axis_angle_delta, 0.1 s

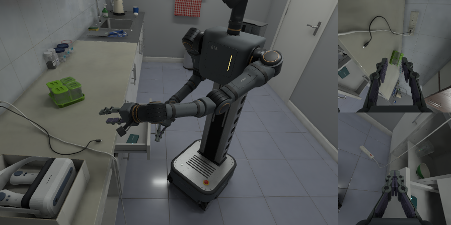R 395 -153 682, 77 29 -57, 62 -54 57, 0. L 706 -134 1034, 31 -86 -40, 30 -31 90, 36. Camera 1022 441 1537, -61 -51 -60, -67 74 6

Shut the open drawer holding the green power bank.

right position: 1.4 -1.0 -3.3; rotation: -1.00 0.03 0.00 1.5; gripper: 0.0
left position: 0.0 -0.1 0.0; rotation: 0.99 0.10 -0.09 0.1
